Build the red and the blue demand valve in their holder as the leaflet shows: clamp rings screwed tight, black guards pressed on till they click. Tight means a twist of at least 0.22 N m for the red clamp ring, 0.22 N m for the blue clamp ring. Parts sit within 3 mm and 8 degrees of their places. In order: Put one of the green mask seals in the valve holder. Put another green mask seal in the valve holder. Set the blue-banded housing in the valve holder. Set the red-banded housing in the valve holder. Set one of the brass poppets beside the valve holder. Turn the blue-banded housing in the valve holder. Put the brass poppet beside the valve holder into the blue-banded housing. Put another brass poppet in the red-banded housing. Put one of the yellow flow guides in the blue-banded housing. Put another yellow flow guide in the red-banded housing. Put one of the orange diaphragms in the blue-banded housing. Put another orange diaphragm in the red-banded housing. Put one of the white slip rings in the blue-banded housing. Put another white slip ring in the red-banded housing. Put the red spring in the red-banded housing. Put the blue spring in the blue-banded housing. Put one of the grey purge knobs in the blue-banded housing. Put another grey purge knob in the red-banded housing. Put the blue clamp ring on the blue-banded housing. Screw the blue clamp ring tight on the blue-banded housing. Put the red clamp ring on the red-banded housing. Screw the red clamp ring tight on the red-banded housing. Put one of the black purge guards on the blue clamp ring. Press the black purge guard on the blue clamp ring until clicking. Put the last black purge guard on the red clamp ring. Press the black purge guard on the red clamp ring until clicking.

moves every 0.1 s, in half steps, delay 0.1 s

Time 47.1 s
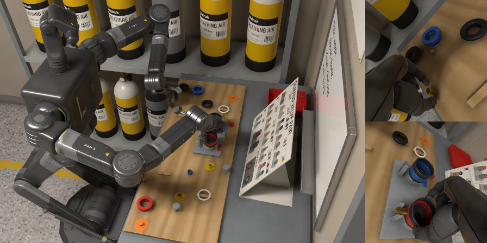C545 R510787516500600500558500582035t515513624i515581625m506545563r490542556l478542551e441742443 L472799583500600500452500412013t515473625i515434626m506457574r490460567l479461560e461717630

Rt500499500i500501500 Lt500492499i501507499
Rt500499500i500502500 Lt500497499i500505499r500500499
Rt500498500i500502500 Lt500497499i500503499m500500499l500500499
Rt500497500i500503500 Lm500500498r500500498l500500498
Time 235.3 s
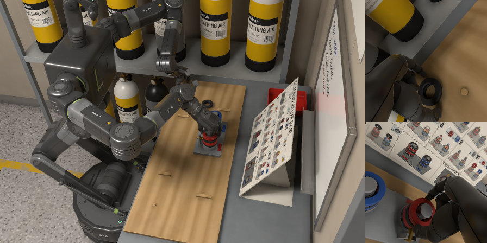C545 R510783516500600501590501456032t515515624i515579625m506545563r490543556l478542551e440730462 L483801613500600500448500415046t515495624i515412625m507456574r490460566l479461560e477717660

R498502498498600502500
R498502498498602502500
R496502500498602502500
R496504500498600504500
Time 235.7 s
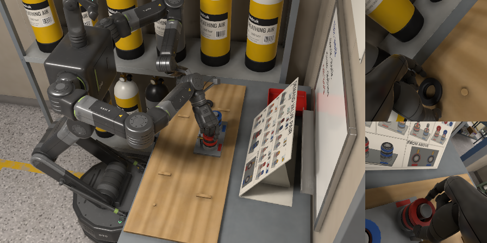C545 R511783516501600502541501409032t515515624i515578625m506545562r490543556l478542551e450733477 L483801613500600500448500415046t515495624i515412625m507456574r490460566l479461560e477717660

R496502500498602504500
R496500498498602502500
R496500498500598502500
R496500500500582502500
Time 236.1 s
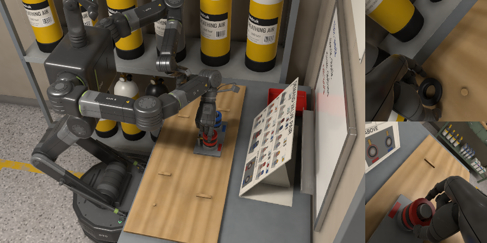C545 R510783516501600500473500404032t515515624i515579625m506545562r490543556l478542551e456727493 L483801613500600500448500415046t515495624i515412625m507456574r490460566l479461560e477717660

R496500500500564502500
R496498500500538500500
hold
hold
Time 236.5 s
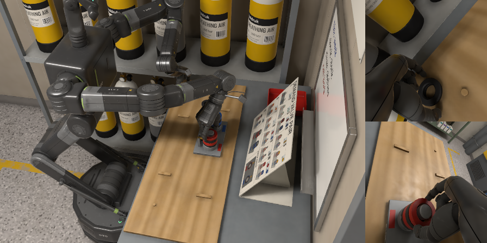C545 R510783516500600499433500426032t515515624i515579625m506545562r490543556l478542551e458723502 L484801613500600500448500415046t515495624i515412625m507456574r490460566l479461560e477717660

hold
Rt501508499i500492499e500492506
R496500500502496500500t500501500i500499500
R496500500502488500500t500499500i500501500
